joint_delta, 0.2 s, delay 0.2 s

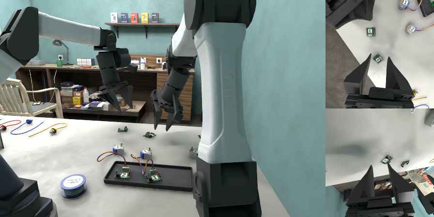R joints 19 20 100 40 73 -6, 415 -127 843, 21 39 -90, -50 83 25, 40. L joints 27 45 52 80 72 81, 426 6 899, -10 -30 -95, -80 59 -10, 44. Camera -183 -252 1092, 94 19 -29, 21 -98 2

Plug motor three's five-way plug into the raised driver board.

R449479532514513702496 L561553522380492676500
